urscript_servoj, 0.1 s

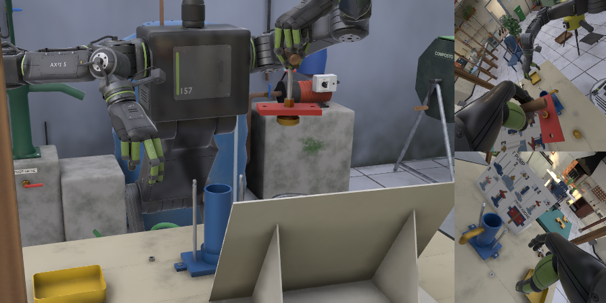R joints 96 66 -88 113 74 -66 36, 499 -264 215, 0 -2 -100, 97 26 0, 78, tips 15 1 125, 23 94 125, 6 93 125, -10 40 66, -21 39 60. L joints 112 18 -78 54 125 -92 -45, 522 45 418, 0 0 -100, 4 100 0, 0, tips 11 -41 122, 23 -54 125, 6 -51 123, -10 -43 56, -22 -42 51. Torso joints 406. Base. Camera 1591 -519 612, -89 35 -30, 36 93 1
servoj([1.6822, 1.1539, -1.5407, 1.9740, 1.2884, -1.1433, 0.6226]) # right
rq_move(49) # right
set_thumb([0.015, 0.001, 0.125]) # right
set_index([0.023, 0.094, 0.125]) # right
set_middle([0.006, 0.093, 0.125]) # right
set_ring([-0.010, 0.040, 0.066]) # right
set_little([-0.021, 0.039, 0.060]) # right
servoj([1.9465, 0.3182, -1.3588, 0.9408, 2.1842, -1.6122, -0.7911]) # left
rq_move(255) # left
set_thumb([0.011, -0.041, 0.122]) # left
set_index([0.023, -0.054, 0.125]) # left
set_middle([0.006, -0.051, 0.123]) # left
set_ring([-0.010, -0.043, 0.056]) # left
set_little([-0.022, -0.042, 0.051]) # left
set_torso([0.406])
set_base([0.000, 0.000, 0.0000])

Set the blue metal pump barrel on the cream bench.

servoj([1.6827, 1.0388, -1.5468, 1.9785, 1.2244, -1.1696, 0.7508]) # right
rq_move(48) # right
set_thumb([0.015, 0.001, 0.124]) # right
set_middle([0.006, 0.092, 0.126]) # right
set_ring([-0.010, 0.041, 0.066]) # right
servoj([1.9803, 0.3474, -1.3575, 0.9042, 2.2036, -1.6754, -0.8187]) # left
set_thumb([0.016, -0.067, 0.109]) # left
set_index([0.019, -0.036, 0.116]) # left
set_middle([0.005, -0.043, 0.119]) # left
set_ring([-0.010, -0.042, 0.056]) # left
set_little([-0.021, -0.041, 0.051]) # left
set_torso([0.407])
set_base([0.000, 0.000, -0.0001])
